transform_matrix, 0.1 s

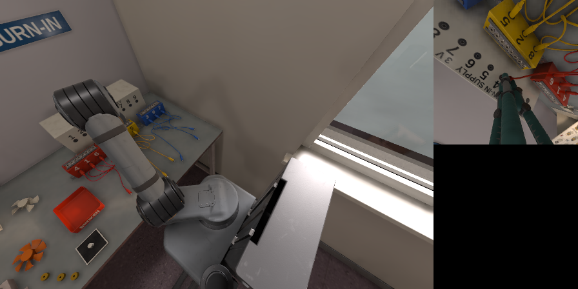R 746 14 154, 80 -2 -59, -59 1 -80, 14. Base. Camera -18 110 727, 33 -47 -82, -82 -58 0
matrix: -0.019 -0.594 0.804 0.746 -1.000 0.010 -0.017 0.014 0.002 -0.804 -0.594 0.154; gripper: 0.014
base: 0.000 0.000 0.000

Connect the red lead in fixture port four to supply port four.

matrix: -0.019 -0.593 0.805 0.752 -1.000 0.010 -0.016 0.014 0.002 -0.805 -0.593 0.154; gripper: 0.000
